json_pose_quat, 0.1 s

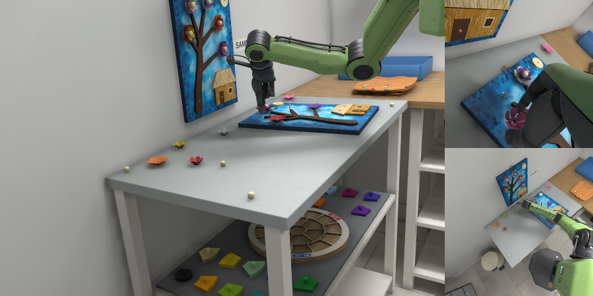R 442 -481 68, 1 1 -100, -14 -99 -1, 16, tips 15 25 124, 15 68 126, 6 43 71, -10 40 64. Base. Camera 415 814 379, 12 -94 -32, -99 -9 -10
{"arm": {"position": [0.442, -0.481, 0.068], "rotation": [0.007, -0.997, 0.070, -0.007], "gripper": 0.016, "thumb": [0.015, 0.025, 0.124], "index": [0.015, 0.068, 0.126], "middle": [0.006, 0.043, 0.071], "ring": [-0.010, 0.040, 0.064]}, "base": [0.000, 0.000, 0.000]}

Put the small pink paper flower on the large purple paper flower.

{"arm": {"position": [0.442, -0.481, 0.069], "gripper": 0.012, "thumb": [0.015, 0.027, 0.124], "index": [0.015, 0.066, 0.125], "middle": [0.006, 0.043, 0.072]}, "base": [0.000, 0.000, -0.110]}
